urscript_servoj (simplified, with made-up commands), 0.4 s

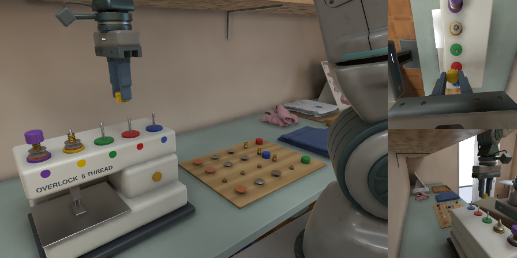R joints -37 14 -20 102 6 65 97, 490 159 308, 0 1 -100, 99 14 0, 26. Torso joints 537. Base. Camera -44 329 418, 79 -51 -34, -55 -83 -2
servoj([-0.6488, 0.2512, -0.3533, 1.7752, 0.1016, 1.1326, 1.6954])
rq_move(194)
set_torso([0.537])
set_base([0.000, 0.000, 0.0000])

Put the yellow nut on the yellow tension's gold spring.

servoj([-0.7569, 0.3534, -0.3019, 1.6175, 0.1180, 1.1883, 1.9096])
rq_move(214)
